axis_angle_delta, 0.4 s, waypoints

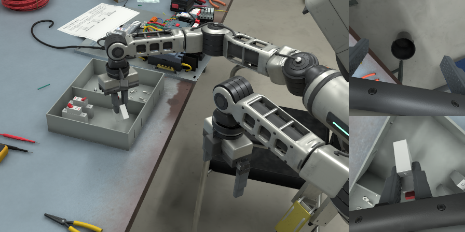R 403 -589 839, 0 7 -100, 100 2 0, 18. L 400 -52 1035, 0 0 -100, 0 100 0, 110. Camera 899 577 1825, -40 -67 -63, -87 48 4

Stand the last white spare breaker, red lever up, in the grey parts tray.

right position: 0.2 -0.5 -0.6; rotation: -0.70 -0.15 0.70 31.6; gripper: 0.0
left position: 0.0 0.0 0.0
